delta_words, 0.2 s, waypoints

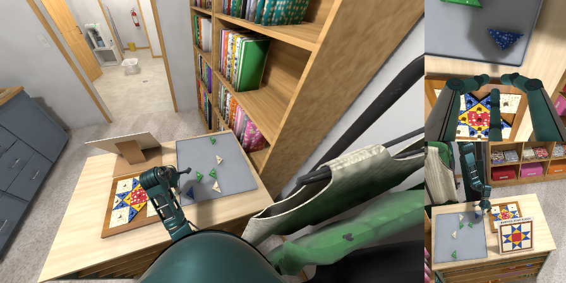R -190 660 310, -1 100 0, -16 0 -99, 23, tips 0 -21 152, 17 10 152, -17 10 152. Base. Camera 1571, 0 72 69, 100 0 0

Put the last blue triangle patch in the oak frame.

R right 52 down 14 away 6 cw 2 open 1t500500500i500500500m500500500 B500500500
